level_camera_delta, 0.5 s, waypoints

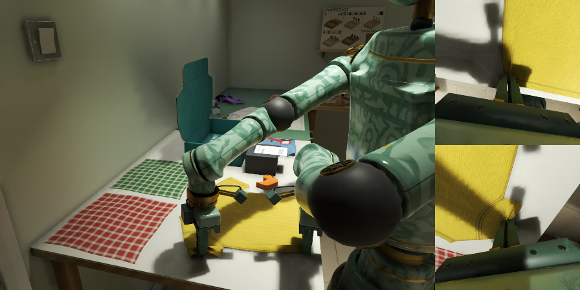R -38 469 551, -4 100 0, 32 1 -95, 4. L 205 470 551, 1 100 -1, 25 0 97, 5. Base. Camera 1266, 0 37 93, 100 0 0

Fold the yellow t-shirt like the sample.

R505465515486520500501 L502486506487500504501 B500500500
